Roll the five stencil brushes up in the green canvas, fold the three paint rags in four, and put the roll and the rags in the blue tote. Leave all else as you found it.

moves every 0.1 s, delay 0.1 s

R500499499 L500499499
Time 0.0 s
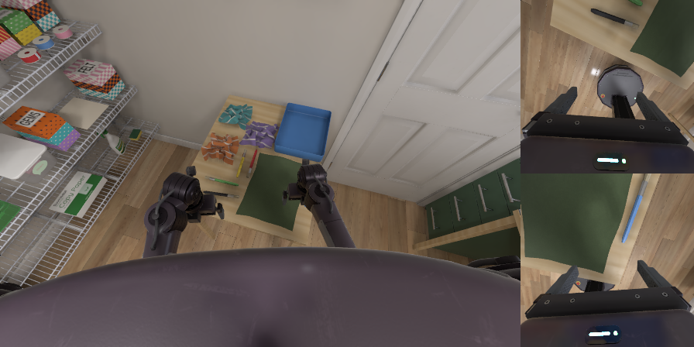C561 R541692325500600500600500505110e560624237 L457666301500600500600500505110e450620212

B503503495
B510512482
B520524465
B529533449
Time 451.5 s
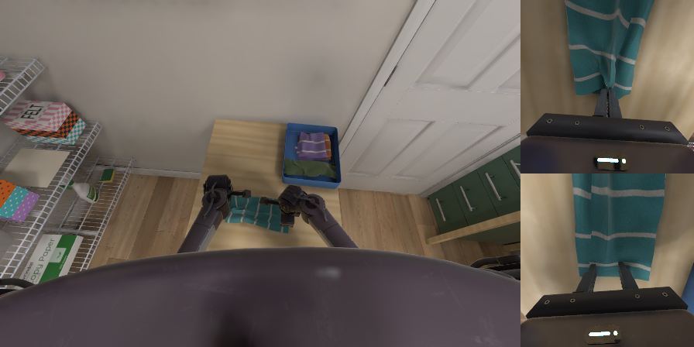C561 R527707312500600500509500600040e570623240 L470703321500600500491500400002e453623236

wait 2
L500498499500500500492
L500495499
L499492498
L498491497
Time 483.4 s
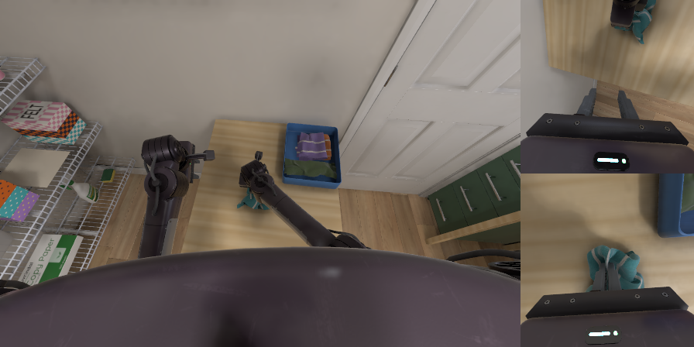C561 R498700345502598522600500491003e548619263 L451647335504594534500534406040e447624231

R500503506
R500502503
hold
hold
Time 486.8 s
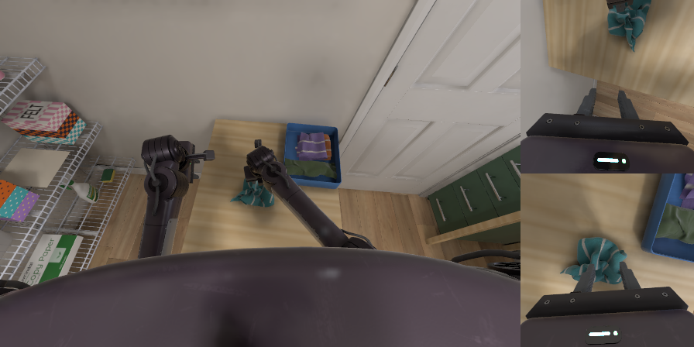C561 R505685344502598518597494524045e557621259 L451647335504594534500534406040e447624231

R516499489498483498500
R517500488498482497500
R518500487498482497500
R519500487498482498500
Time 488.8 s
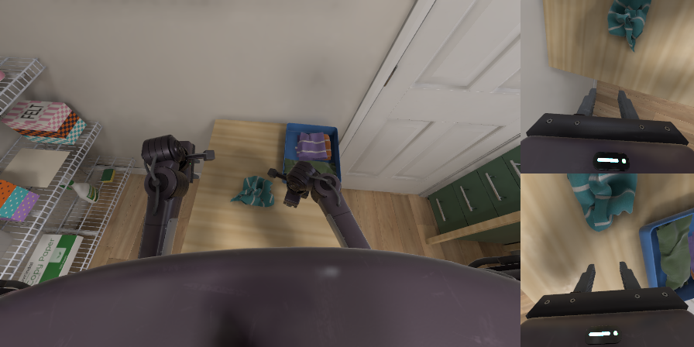C561 R532685326500600509534491593045e567623240 L450647335504594534500534406040e447624231

hold
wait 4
R498500500499499499500 L503505498498501501500
R496501501499498499500 L507513498497503502500
R493502502499497500500 L511522499495505502500
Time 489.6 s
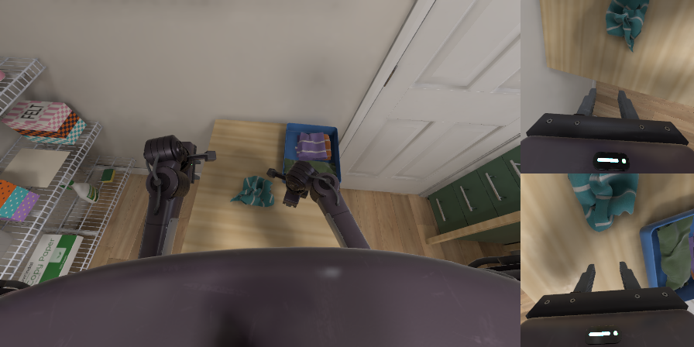C561 R531685326501600508533492594045e567623242 L452650335503595532498532405040e446624231

R491502503499496500500 L515529499493506502500
R490502504499496500500 L518534498492507502500
R490503504499496500500 L519536497491507503500
R490503504499497500500 L518534498492506502500
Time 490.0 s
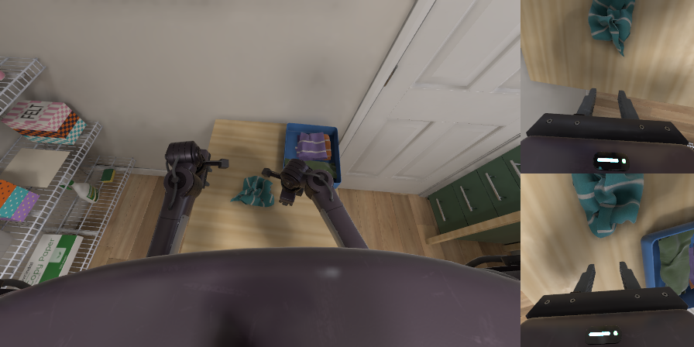C561 R527687328501600506527494596045e565623246 L459665335502598519487519403040e446624235

R490503503499498500500 L515530498494505501500
R491503503499499500500 L514526498495505501500
R493504502498500500500 L512524498495504501500
R493504503 L511524499495503501500
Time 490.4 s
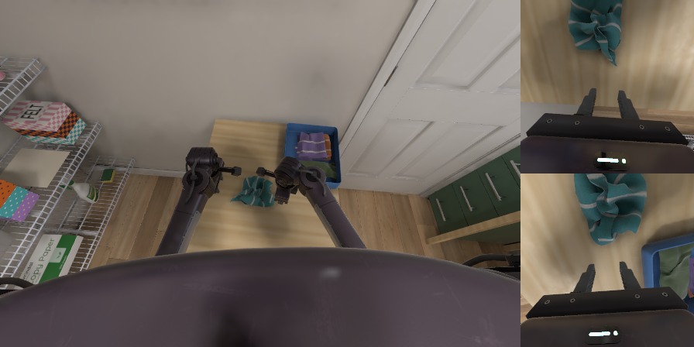C561 R523689330501600504526496597045e563623250 L466679334501600509479509403040e448623240

R492505504499500501500 L512524498495503500500
R492505503498500501500 L511523498496503500500
R493504503 L510521499497502501500
R494504502499500500500 L509518499497502501500e510498512
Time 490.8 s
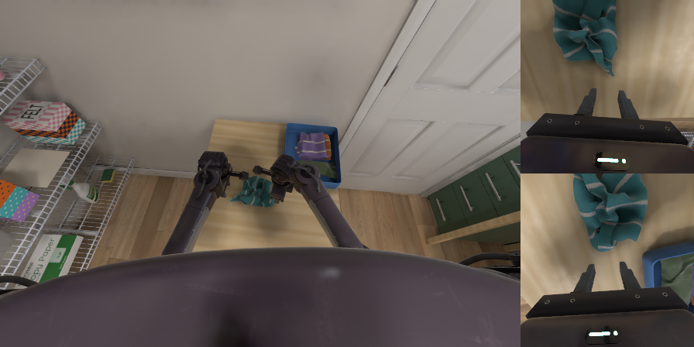C561 R520691331500600501526499597045e560622253 L471689334500600503476503403040e451623244

R495504502499500500500 L507514499497502500500e510498511
R496503502 L505510499
R498501500499500500500 L503506499499501500500
R499500499 L502503498
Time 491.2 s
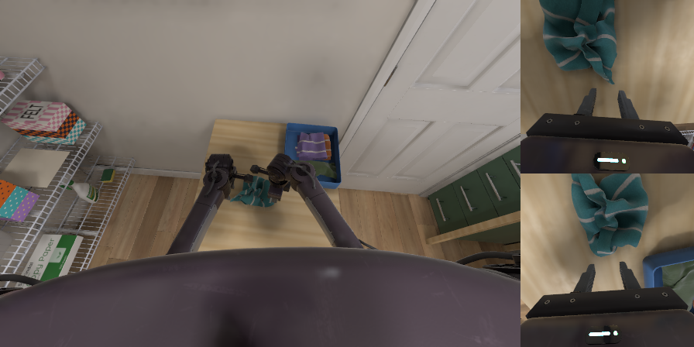C561 R518692332500600500526500597045e559622255 L473693334500600499473500404040e453622247

hold
hold
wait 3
L499499500
L498499500
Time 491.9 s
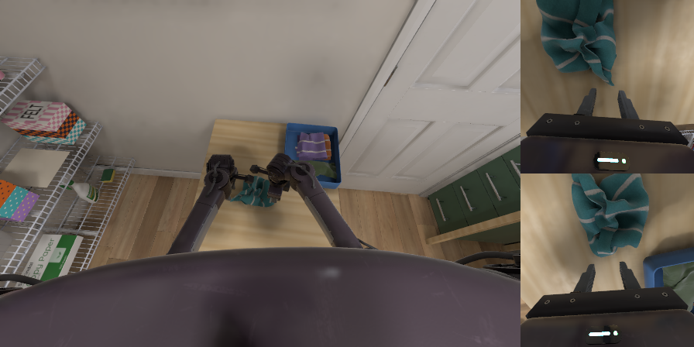C561 R518692332500600500526500597045e559622256 L473694334500600500474500404040e453622247

hold
hold
hold
R499499500500500500492 L500500499500498500500
R499500500500499500500 L501500498500495500500
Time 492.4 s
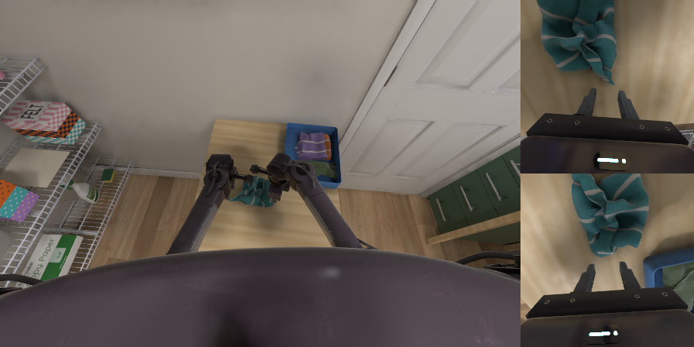C561 R518692332500600500526500597045e559622256 L472694334500600500475500403040e453622247

R498500500500498500500 L502500498500491500500
R497501500501497500500 L502501498500488500500
R496501501501496500495 L502501498500486500500
R497502501500495500500 L502502498500484500500
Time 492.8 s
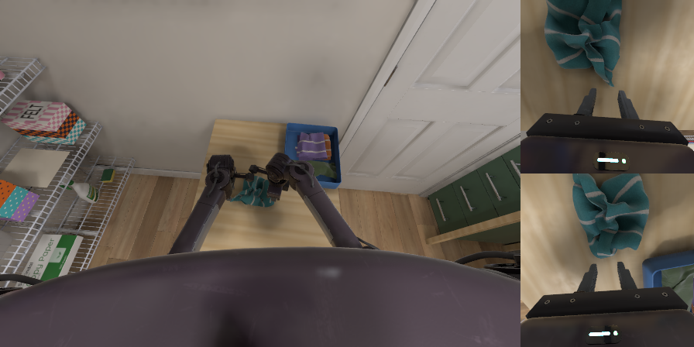C561 R517693333500600500522500597034e559622257 L473694334500600500489500401040e455622247

R496502501500495500500 L503502497500482500500
R495502502500495500500 L503502497500481500500
R496502502500496500500 L503503497500482500500
R496503501500496500500 L502504498500483501500
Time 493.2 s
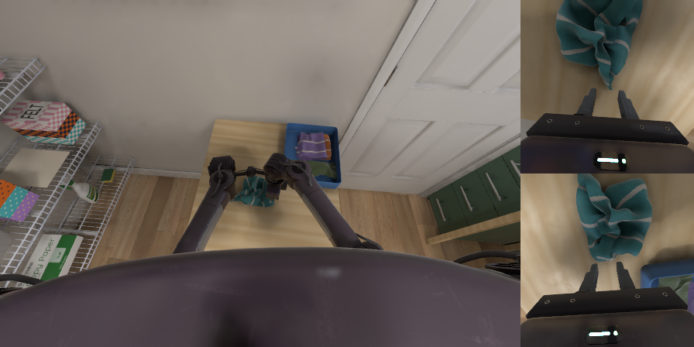C561 R515694334500600500514500599034e559621260 L474696333501600500519499402040e457622247

R497503501500496500500 L502503498500486501500
R497503500500497500500 L502503498500488500500
R497503500500498500500 L502503498500492500500
R498504499 L501504498500495500500
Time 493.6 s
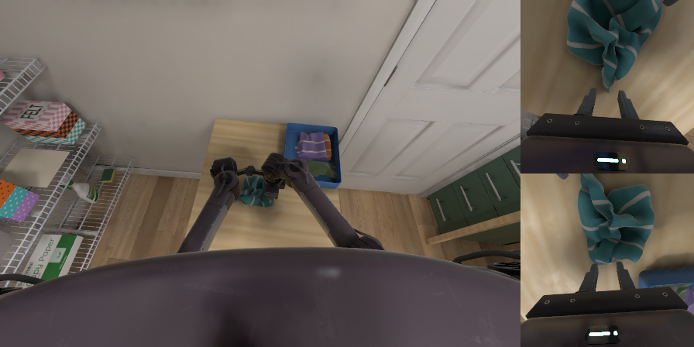C561 R513696334500600500510500600034e558620262 L475697332500600499537499407040e459621248

R499505499 L500506498
R500506500 L500508498e499500501
R500507500 L501510499e498500502
R500508499 L500511499e499499503
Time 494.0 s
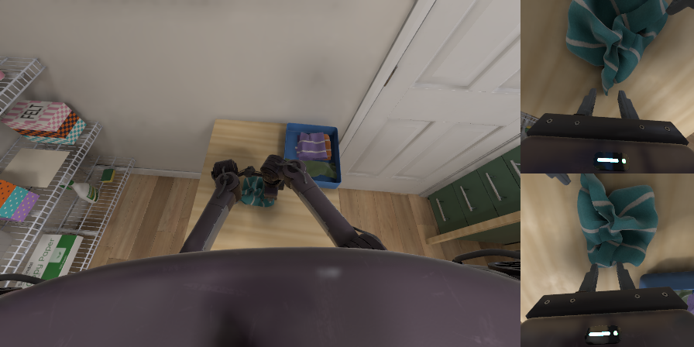C561 R513699335500600500509500600034e558620263 L475701332500600499539499408040e459621248

R500508498 L500510499e500499503
R500507499 L500510499e500499503
R500506499 L500507499e500499503
R500504499 L500504499e499499503
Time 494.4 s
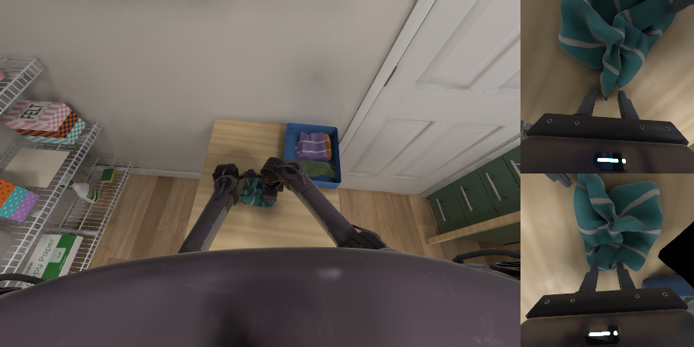C561 R513702335500600500509500600034e559620264 L476705332500600499539499408040e459621249

L500502499
hold
hold
hold
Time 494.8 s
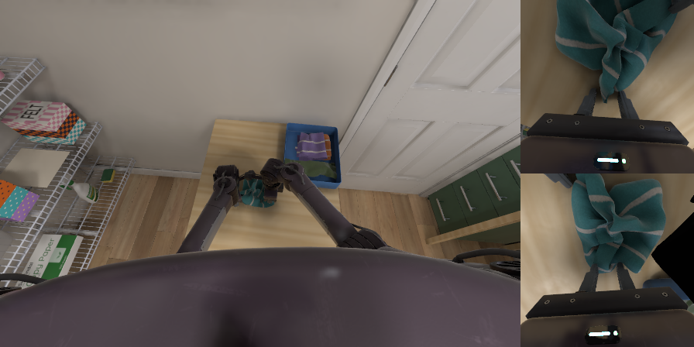C561 R513703335500600500509500600034e559620265 L475706332500600499539499408040e458621249

R500499499500499500496 L500499499500500500496
hold
hold
hold
R500500499500500500505 L500499499501500500496
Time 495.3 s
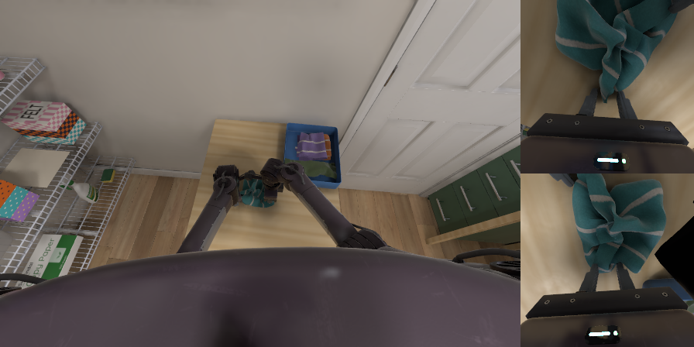C561 R513703335500600500508500600030e559619265 L476706332500600499539499408036e458621249

R500500499500500500505
R500499499500500500505 L499500498500500500496
R500499499501500500505
R500499499501500500505 L500499500500500500496
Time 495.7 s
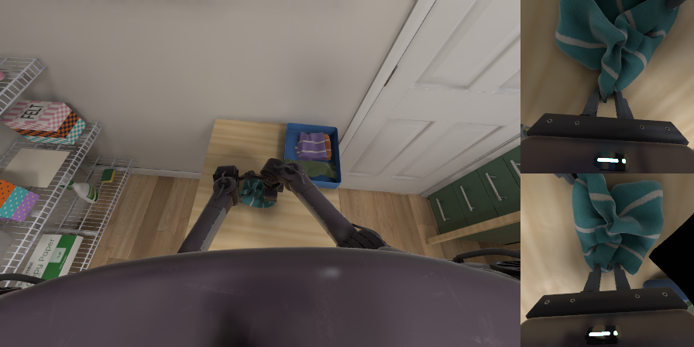C561 R513703334500600500508500600018e559619264 L475707332500600500539500408024e458621249

R500499499500500500505 L500499500
R500499500500500500505 L500499499500500500496
R500499500500500500505
R500499499500500500505 L500499499500500500496
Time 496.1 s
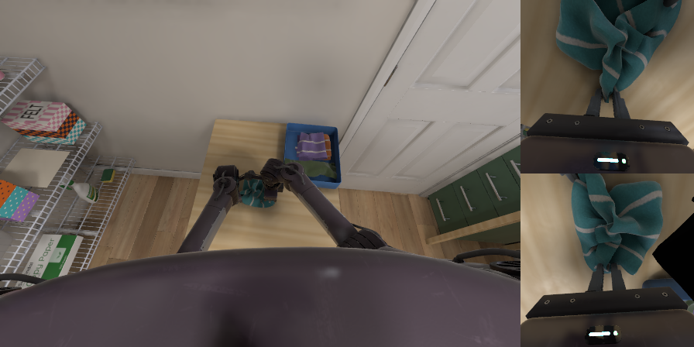C561 R513703335500600500508500600008e559619265 L475706332500600500539500408016e458621249

R500499499500500500505
R500500499500500500505 L500499499500500500496
R500500499500500500505
R500499499500500500505 L500499499500500500497
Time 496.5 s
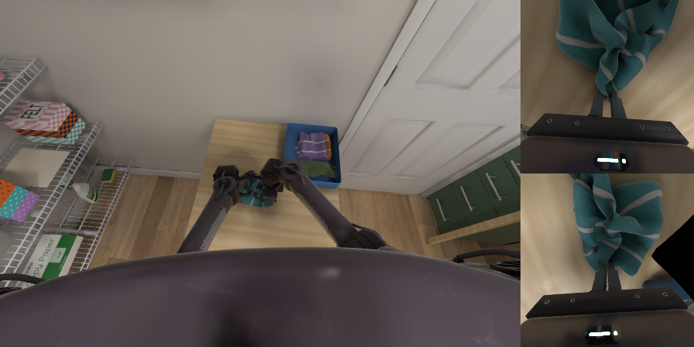C561 R513703335500600500508500600003e559619265 L475706332500600499539499408012e458621249

hold
L500500499500500500497
hold
hold
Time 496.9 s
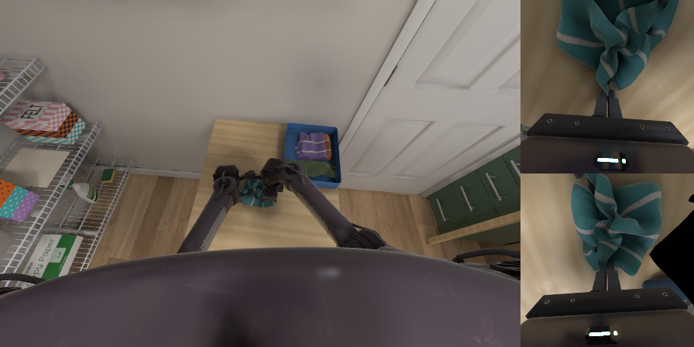C561 R513703335500600500508500600003e559619265 L475706332500600499539499408003e458621249

hold
L500499499500500500497
hold
hold
L499500499501500500505
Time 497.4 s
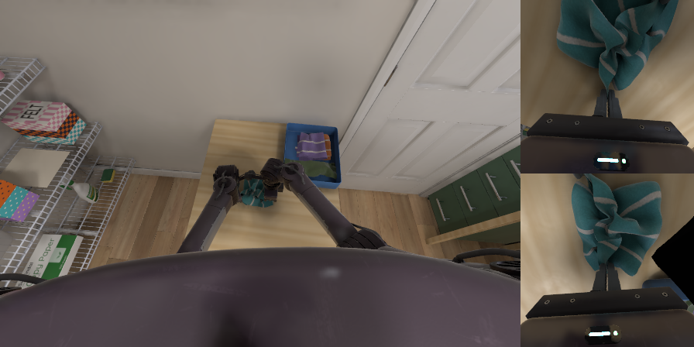C561 R513703335500600500508500600003e559619265 L476706332500600499539499408002e458621249

hold
L500499499
R500498499 L500498499
hold
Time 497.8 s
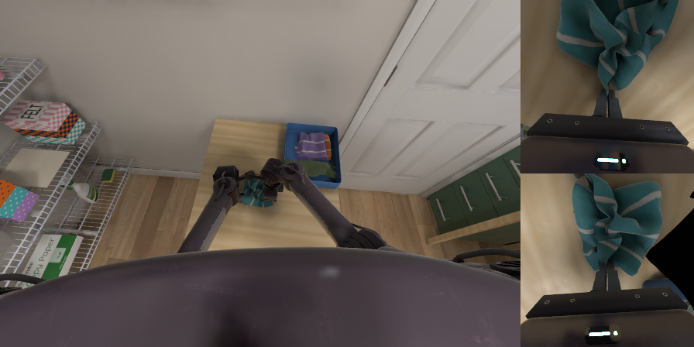C561 R513703335500600500508500600003e559619265 L475706332500600500539500408003e458621249

hold
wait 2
R499497499500500500490 L499496500500501500490
R499495499 L498493500500502500500
R500492499501500500500 L496490500501504500500
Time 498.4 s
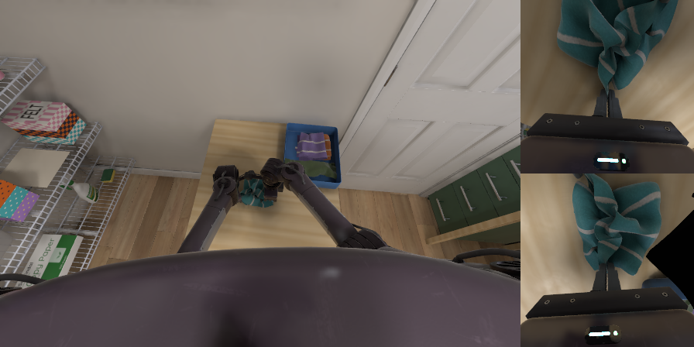C561 R513702335500600500508500600003e559620264 L475705332500600500538500407003e457622248

R500489499502500500500 L494487501501506500500
R500486499502500500500 L493482501501507500500
R500485499 L493480501502508500500
R499483500502500500500 L492479502502509500500
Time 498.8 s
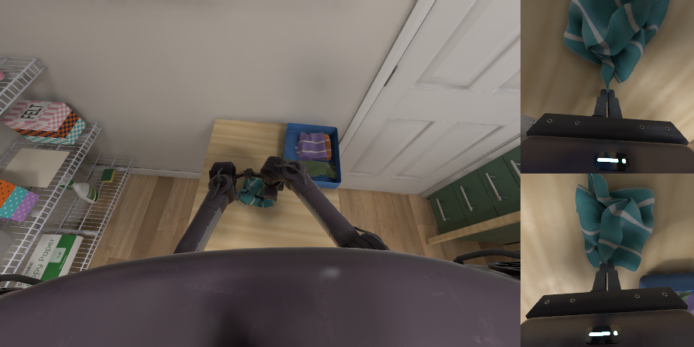C561 R513696335500600502509498600003e559620262 L472698333500600502527502404002e454622245

R499482501 L491478503502508500500
R500482501502500499500 L491478504502508500500
R499480501503500500500 L492478504503508500500
R499477503503500500500 L491475507503508500500
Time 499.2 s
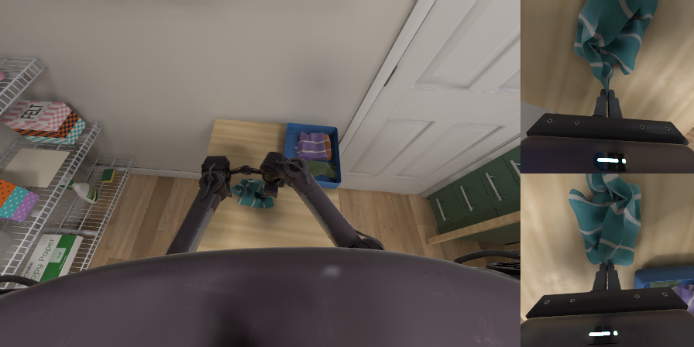C561 R513689335501600505508495600003e560621259 L469689335501600505516505401002e451623243

R499474505504500499500 L490472510504509500500
R499471508504500499500 L490470514504509500500
R499469511504500500500 L489469517504509501500
R499467513505500500500 L489468519505508501500
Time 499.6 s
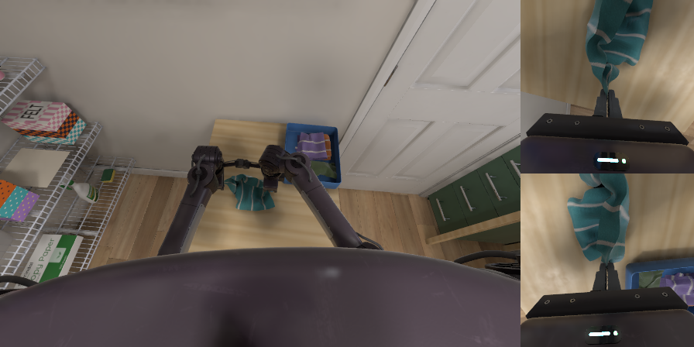C561 R512676340501599512509488599003e558621259 L464675341501599511501511401002e449623245

R499467513505500499500 L490469519505508501500
R499469514505500499500 L492469519505506500500
R499470515505500500500 L493471519505504500500
R500472516505500500500 L494473520505503500500
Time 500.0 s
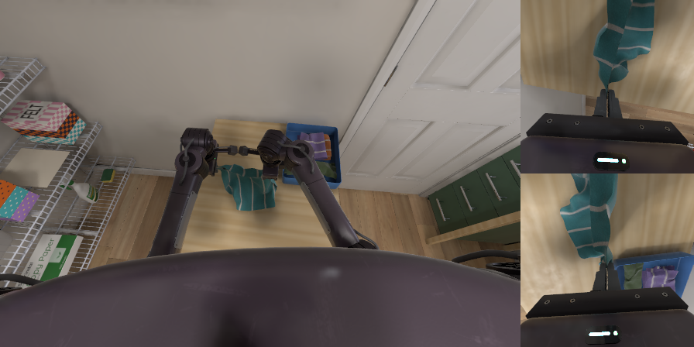C561 R512664345502598518508482598003e555620261 L460664349502598518493518402002e449622250

R501475516505500499500 L496475520505501500500
R501475520505500499500 L497475522506500500500
R501475523505500500500 L497475524506500500500
R500474525506500500500 L498474526505500499500
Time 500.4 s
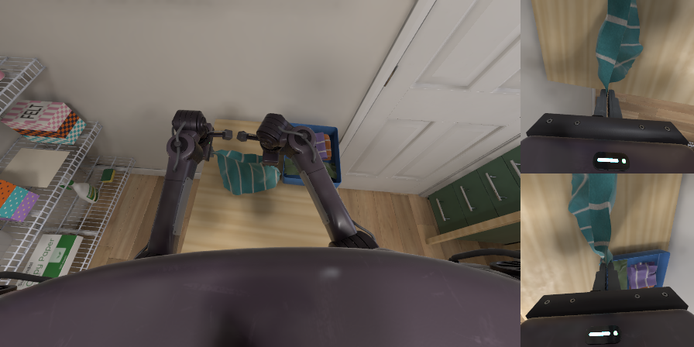C561 R512651355502597526508474596003e553618267 L458651360502596526491526404002e449620257

R500475526506500499500 L498475526505500499500
R501477526505500499500 L499476526506500500500
R502478525505500500500 L499479524505500500500
R501481522505500500500 L499481521504500499500
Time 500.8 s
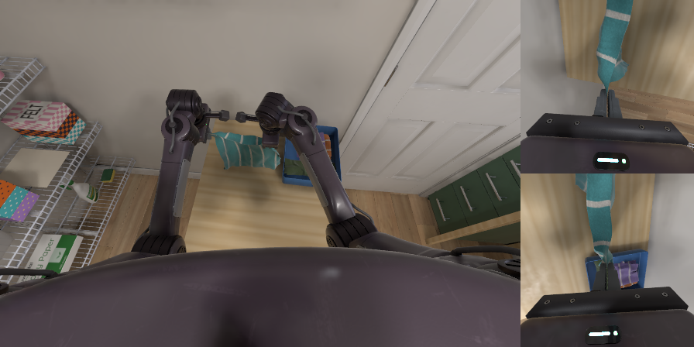C561 R512641367503594533508467594003e553614276 L457641371503594533491533406002e450616266

R501484518504500500500 L499484517504500499500
R501488512503500500500 L500488512503500500500
R501492507 L500493507502500500500
R501497503 L500496503
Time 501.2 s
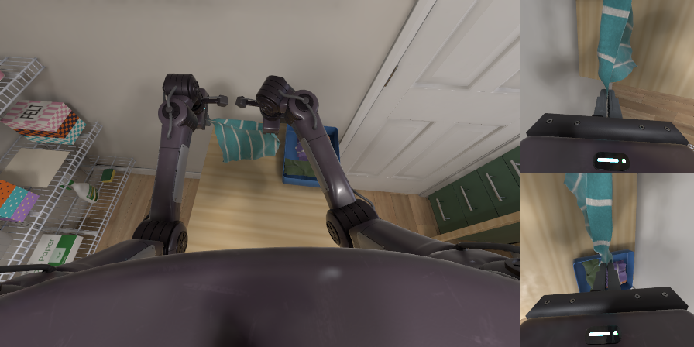C561 R512636373503593537508463592003e553611280 L457637377504593537492537407002e450614271

R500498500
hold
L500499498
hold
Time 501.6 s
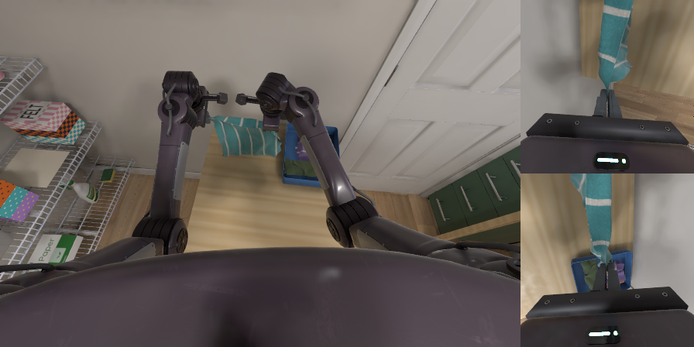C561 R512636373503593537508463592003e553611281 L457636378504593537492537408002e451614271

hold
hold
R501499498
hold
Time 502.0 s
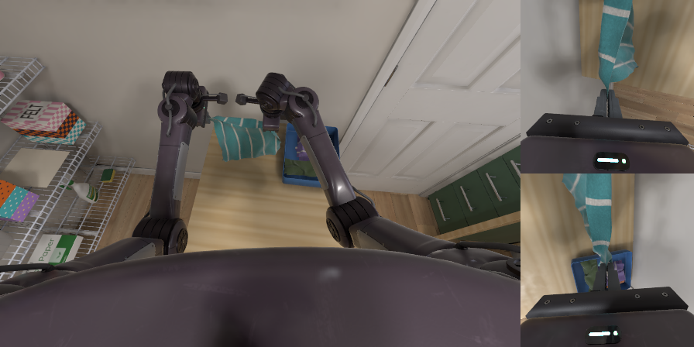C561 R512636373503593537508463592003e553611281 L457636378504593537492537408002e451614271

hold
hold
hold
hold
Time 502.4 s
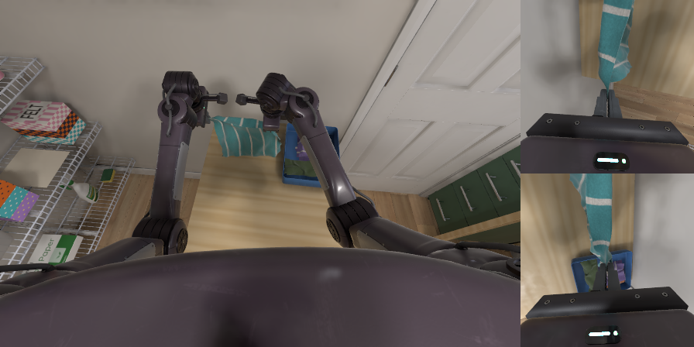C561 R512636373503593537508463592003e553611280 L457636378504593537492537408002e451614271

hold
hold
hold
hold
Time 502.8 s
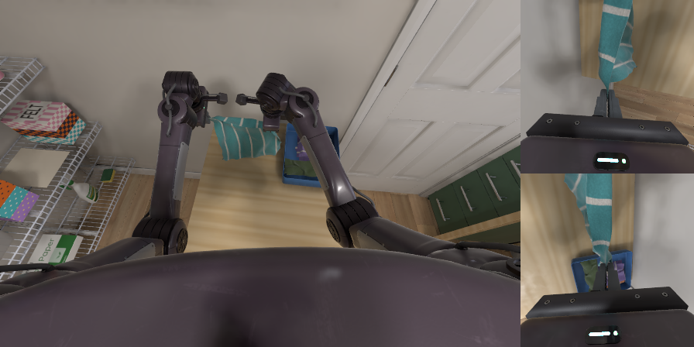C561 R512636373503593537508463592003e553611280 L457636378504593537492537408002e451614271

hold
hold
hold
hold
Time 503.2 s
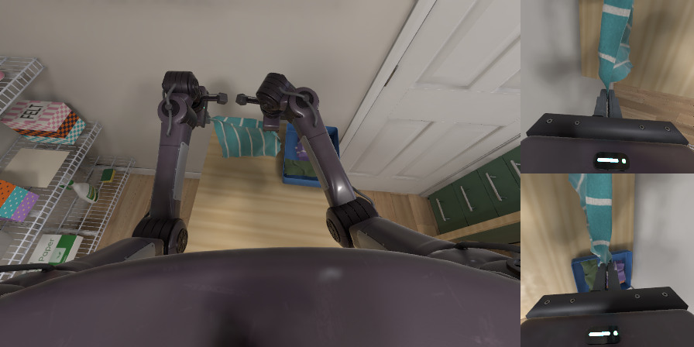C561 R512636373503593537508463592003e553611280 L457636378504593537492537408002e451614271

hold
R499502499 L498501499
R497505499 L496503499
R494508499 L494505499
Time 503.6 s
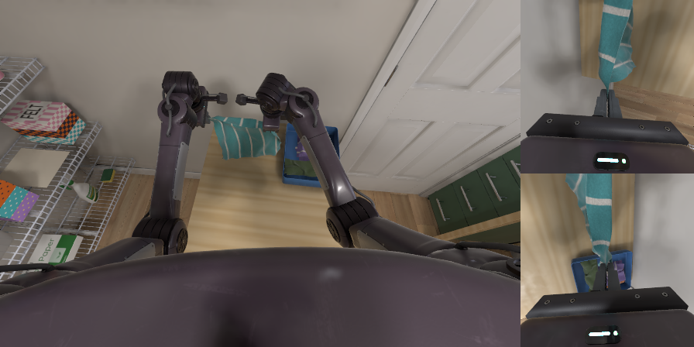C561 R511637373503593537508463592003e554611281 L456637378504593537492537408002e450614271

R492511500 L492507500
R492514500 L491509500
R493515499 L492510500
R496514498 L494510499
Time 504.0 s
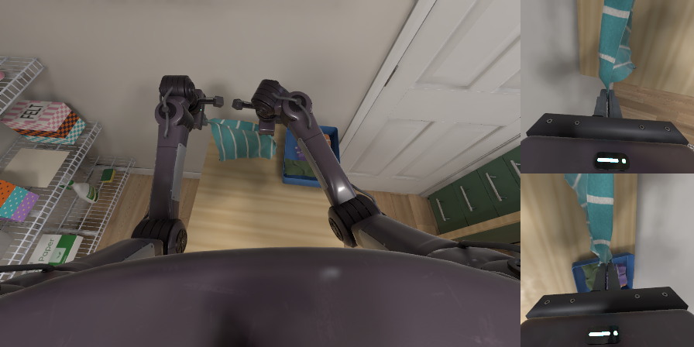C561 R508643373504593537508463592003e555610282 L452641378504593537492537408002e450614270

R498513497 L497510496
R499512492 L499510491500500500500
R499511487499500500500 L499511486499500500500
R499511482498500500500 L498512480498500501500
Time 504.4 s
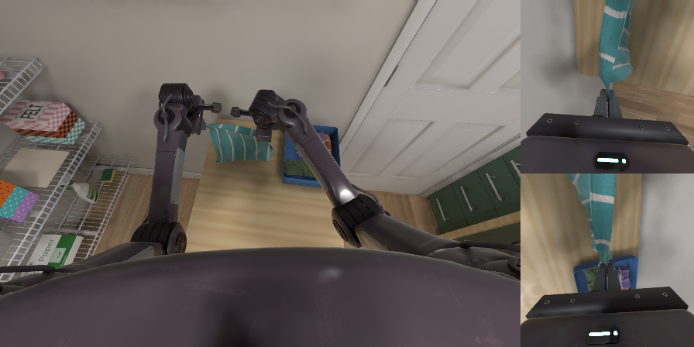C561 R507649371503593537508463592003e557612280 L451646376504593537492537407002e450616266

R499511479498500500500 L498513477498500501500
R498513478498500500500 L498514477498500500500
R498514479498500500500 L498514478498500500500
R499515480498500500500 L498515478498500500500
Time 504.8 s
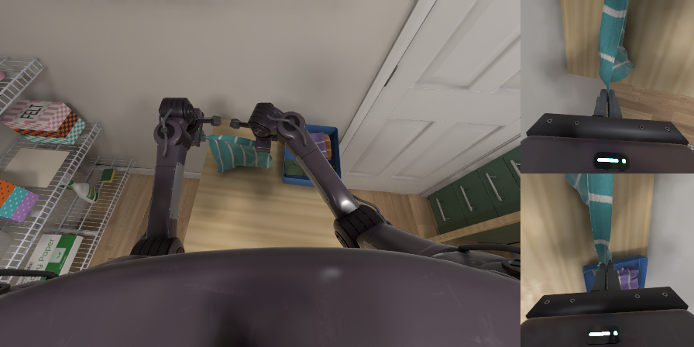C561 R506654363503594534508466594003e559615275 L450652367503594534492534406002e450620258

R499516479498500501500 L498517477498500500500
R498516478498500501500 L498517476498500500500
R498516477498500500500 L498517475498500501500
R498517477498500500500 L498518476498500501500
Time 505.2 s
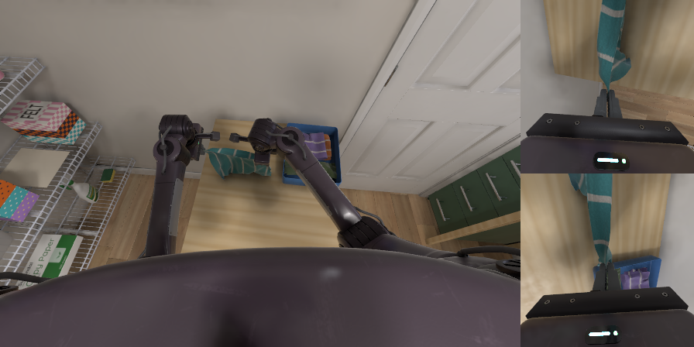C561 R505662353503595531508469595003e561618269 L449661356503595530491530405002e449622249

R499517477497500500500 L498517477498500500500
R499518478497500500500 L499518477497500500500
R498518478497500501500 L499518477497500500500
R498518478497500501500 L498518477497500500500
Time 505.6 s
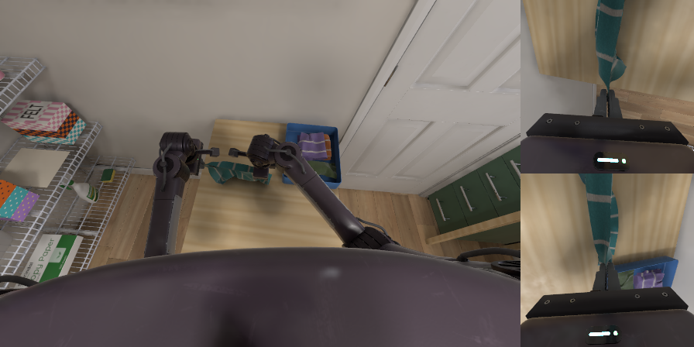C561 R504671344502596526508473596003e563619264 L448669346503596526491527404002e449623241

R499518478496500500500 L498519477496500500500e503501486
R499518479496500500500 L499519477496500501500e502501488
R498518479496500501500 L499519477496500501500e500500488
R499518479496500501500 L498518478496500501500
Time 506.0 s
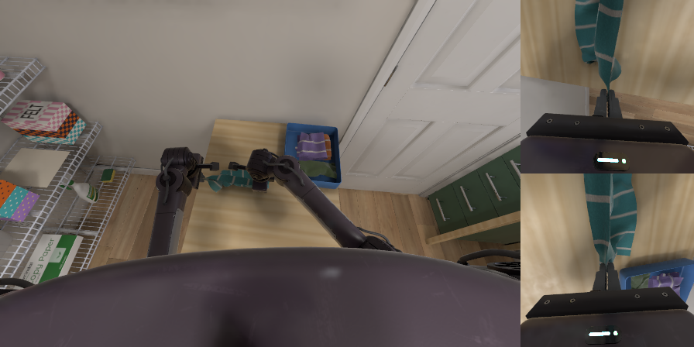C561 R504679335502598521509479597003e564621260 L448677336502598521491521403002e450624234

R499518479496500500500 L498518478496500501500
R498518478495500500500 L498518477495500500500
R498518478495500501500 L498518478495500500500
R498517479495500501500 L498518477495500500500
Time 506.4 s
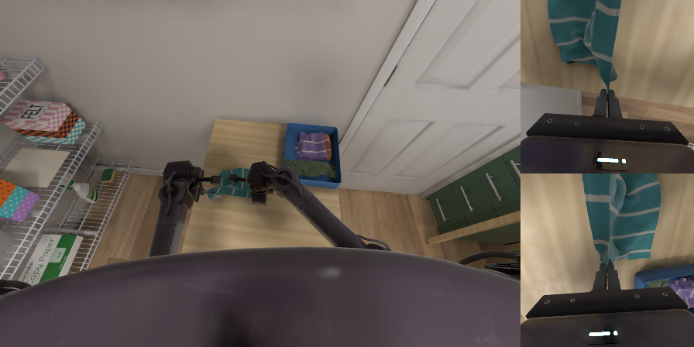C561 R503687326501599514509486599003e565622256 L447686327502599514491514401002e450623229

R499517478495500500500 L498518478495500501500
R498517479495500500500 L499518478495500501500
R498517481495500501500 L498517480495500501500
R499516483495500501500 L498516481495500500500
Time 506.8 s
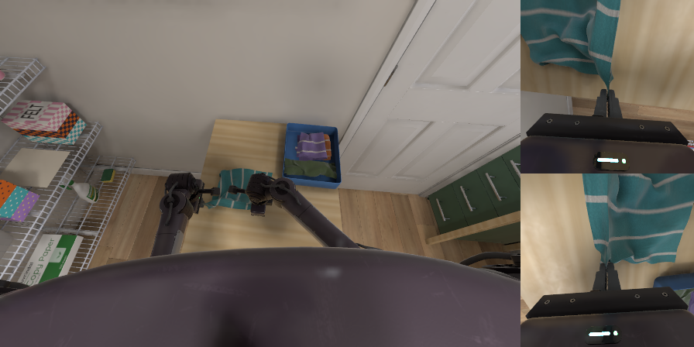C561 R502694318501600507509493599003e564623253 L446693319501600507491507401002e449623225

R500514485496500500500 L499515483496500500500
R499513487497500500500 L499514484496500500500
R499512489497500501500 L499513486497501501500
R500510493 L500511490
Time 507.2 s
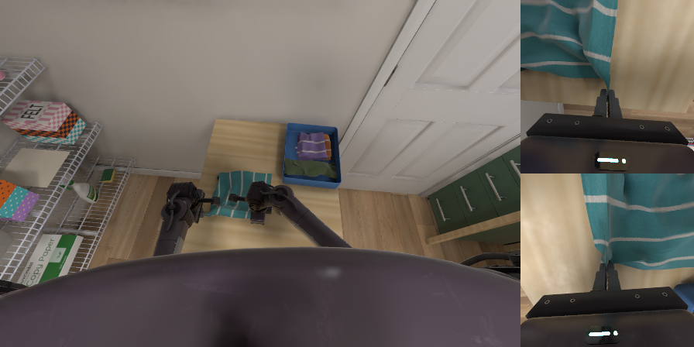C561 R502701311500600501509499600003e563623251 L445701311500600501491501400002e448623223

R500507497499500500500 L500509494499500500500
R501506499 L500507497
R501506499 L500506498
R501505499 L501505498
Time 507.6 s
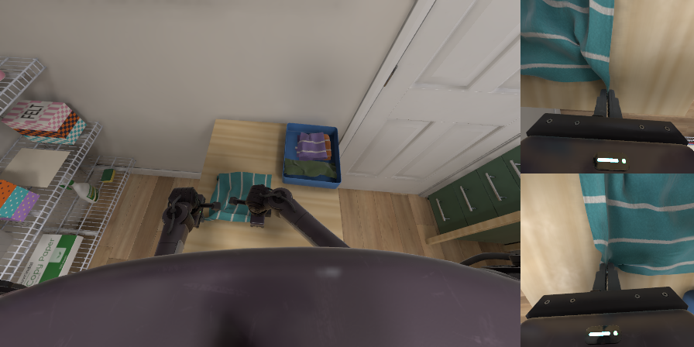C561 R502704311500600500509500600003e562623252 L445704310500600500491500400002e448623223

R501504499 L501503498
hold
hold
hold
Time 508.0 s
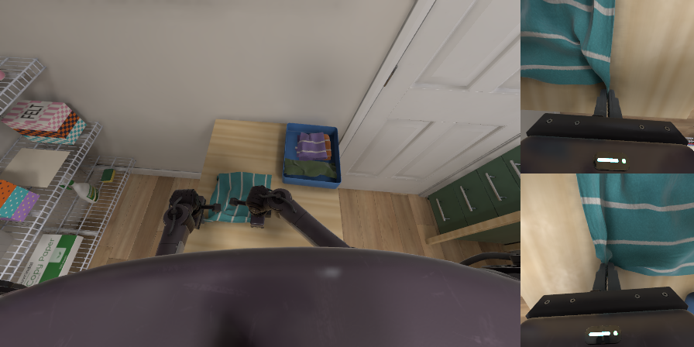C561 R502705311500600500509500600003e562623253 L445705310500600500491500400002e448623223

hold
R501501499 L500499499501500500500
R501502499501500500500 L500499499503500500500
R501503499 L501500499504500500500
R501504499501500500500 L501500498506500499500
